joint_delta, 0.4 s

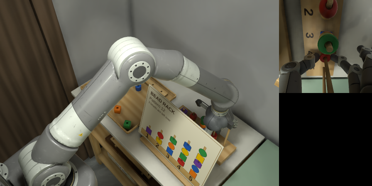R joints 15 46 -12 90 1 49 -40, 633 -241 60, 5 -1 -100, 99 -11 5, 28, tips 0 -28 175, 30 95 176, 0 23 178, -30 95 176. Torso joints 722. Base. Camera -20 -485 1116, 45 45 -77, 67 -74 -5

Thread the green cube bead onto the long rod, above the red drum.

R493457490497473554493516t500494500i500525485m500509500r500520489 B500500500
